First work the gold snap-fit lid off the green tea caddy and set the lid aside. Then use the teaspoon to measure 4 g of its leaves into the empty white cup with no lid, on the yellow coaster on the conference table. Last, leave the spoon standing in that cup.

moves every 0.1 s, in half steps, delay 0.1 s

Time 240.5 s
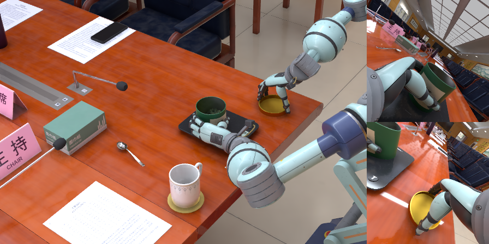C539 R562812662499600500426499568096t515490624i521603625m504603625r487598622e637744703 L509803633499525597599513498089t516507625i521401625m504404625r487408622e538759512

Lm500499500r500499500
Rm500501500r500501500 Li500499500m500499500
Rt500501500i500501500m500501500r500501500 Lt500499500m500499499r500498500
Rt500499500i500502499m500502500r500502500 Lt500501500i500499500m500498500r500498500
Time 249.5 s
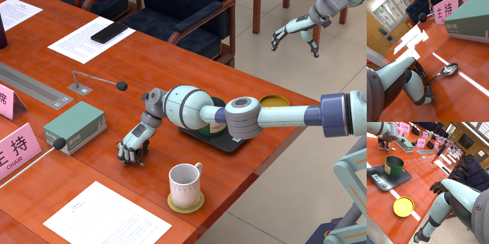C539 R577765667500600499408501540096t515479617i521615619m504616620r487615617e662718714 L449818603496600497576505565012t517473606i517433607m506457574r490460566e533749565

hold
hold
hold
hold
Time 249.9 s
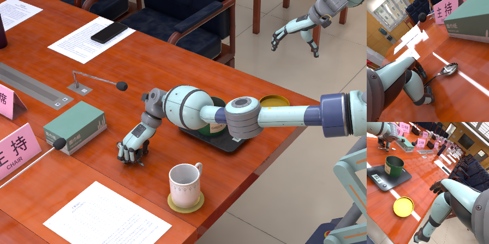C539 R577765667500600499408501540096t515479617i521615619m504616620r487615617e662718714 L449818603496600497576505565013t517473606i517433607m506457574r490460566e533749565

L511496494
hold
Lt500496500i500504500
Lt500495500
L509496495i500505500
Li500505500
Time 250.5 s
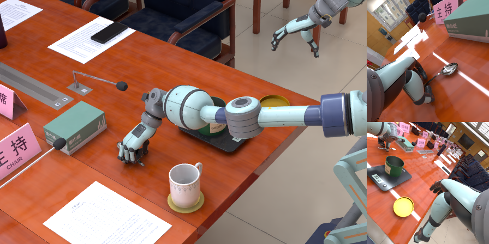C539 R577765667500600499408501540096t515479617i521615619m504616620r487615617e662718714 L449818603496600497576505565009t517470606i518436608m506457574r490460566e533749565

Li501505500
L513496494t501499500i501505500
Lt501498500i501505500
L511496494t500497500i500505500
